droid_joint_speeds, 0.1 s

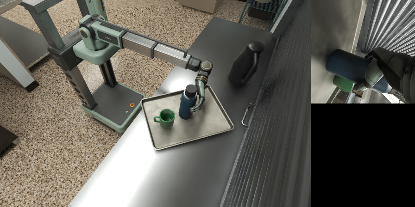R joints -3 88 193 193 -75 -84 13, 836 -172 107, -47 -82 -32, 87 -50 0, 76, tips 14 1 124, 21 92 125, 4 92 125, -12 91 122. Torso joints 624. Camera 973 -710 886, -30 48 -82, 86 52 -1

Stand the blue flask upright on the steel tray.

[0.00, 0.00, 0.000, 0.000, 0.00, 0.00, 0.00, 0.15, 0.002, -0.040, 0.000, 0.000, 0.033, 0.000, 0.000, 0.028, 0.000, 0.000, 0.028, 0.000, 0.000]
